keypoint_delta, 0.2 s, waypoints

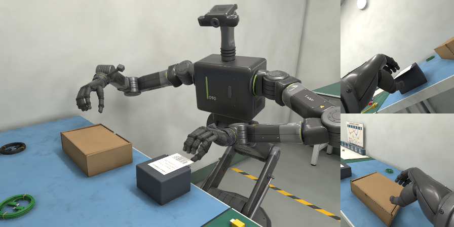R -292 307 1002, 17 80 -58, -52 -43 -74, 46, tips 15 16 125, 21 77 126, 4 77 125, -12 77 122, -28 79 109. L 66 378 757, -65 53 -54, 41 85 34, 37, tips 15 -21 124, 21 -73 125, 4 -73 125, -13 -73 122, -27 -75 109. Base. Camera 459, 0 31 95, 100 0 0

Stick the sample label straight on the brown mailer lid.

R500500500494496492505505508t500505500i500496500m500496500r500495500l500496500 L488500491497494497503507502t500496500i500504500m500504500r500506500l500504500 B500500500
